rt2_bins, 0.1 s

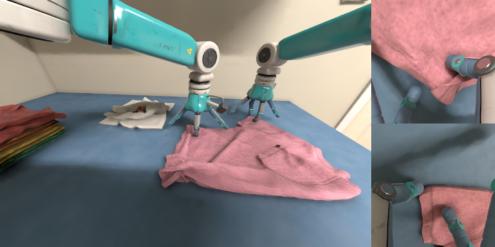R 617 -242 19, 0 1 -100, -100 7 0, 35, tips 0 -24 123, 93 0 112, 0 24 123, -93 0 111. L 519 -16 18, 0 0 -100, -100 7 0, 44, tips 0 29 123, 96 0 108, 0 -29 124, -96 0 109. Base. Head 3 32. Camera 167 4 253, 85 4 -52, 5 -100 0

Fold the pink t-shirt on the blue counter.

0 128 128 127 128 128 128 185 128 128 128 128 128 128 128 128 128 128 128 128 128 128 126 128 128 128 165 128 128 128 128 128 128 128 128 128 128 128 128 128 128 128 128 128
